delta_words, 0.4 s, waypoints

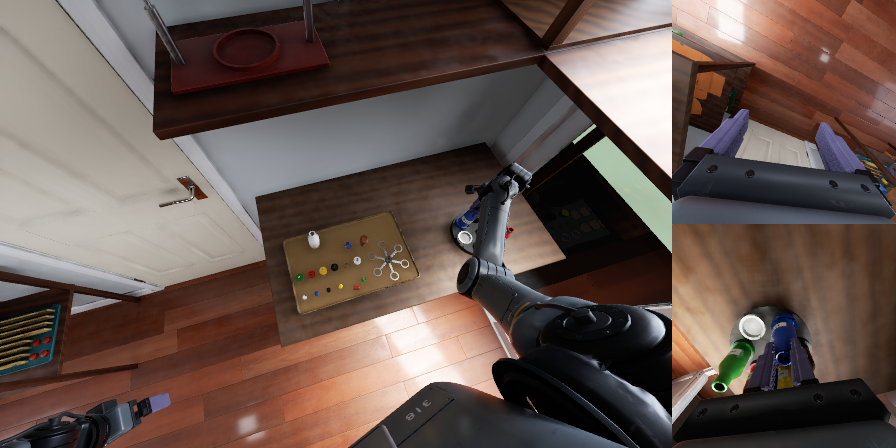R 520 804 419, 0 100 0, -7 0 100, 21. L -447 692 -168, 0 100 0, -85 0 -52, 94. Base. Head -31 66. Camera 944, 0 91 41, 100 0 0

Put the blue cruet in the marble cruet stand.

R down 10 away 1 ccw 1 close 21 L right 0 B500500500 E501500
